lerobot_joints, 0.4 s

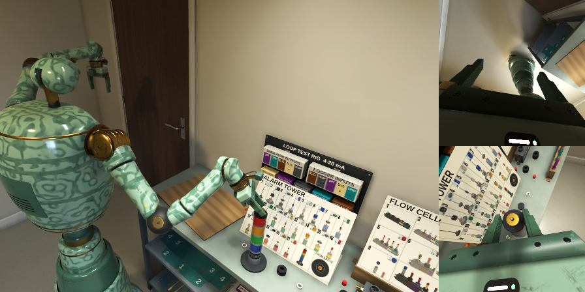R joints -13 41 64 105 56 -113 -115, 210 -763 290, 18 -64 -75, -96 -28 1, 42. L joints 130 37 -111 71 160 -126 76, 518 287 507, 0 0 -100, 0 -100 0, 110. Torso joints 420. Base. Camera -561 -900 943, 82 34 -46, 40 -91 4
{"right_j1.pos": -12.8, "right_j2.pos": 41.3, "right_j3.pos": 63.7, "right_j4.pos": 104.6, "right_j5.pos": 55.9, "right_j6.pos": -112.5, "right_j7.pos": -115.4, "right_grip.pos": 38, "left_j1.pos": 129.8, "left_j2.pos": 37.2, "left_j3.pos": -111.1, "left_j4.pos": 71.2, "left_j5.pos": 160.2, "left_j6.pos": -125.8, "left_j7.pos": 75.5, "left_grip.pos": 100, "t1.pos": 419.8, "forward.pos": 0.0, "left.pos": 0.0, "turn_left.pos": 0.0}

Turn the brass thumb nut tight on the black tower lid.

{"right_j1.pos": -8.4, "right_j2.pos": 47.6, "right_j3.pos": 63.8, "right_j4.pos": 96.8, "right_j5.pos": 69.7, "right_j6.pos": -127.7, "right_j7.pos": -109.3, "right_grip.pos": 38, "left_j1.pos": 129.8, "left_j2.pos": 37.2, "left_j3.pos": -111.1, "left_j4.pos": 71.2, "left_j5.pos": 160.2, "left_j6.pos": -125.8, "left_j7.pos": 75.5, "left_grip.pos": 100, "t1.pos": 419.8, "forward.pos": 0.0, "left.pos": 0.0, "turn_left.pos": 0.0}
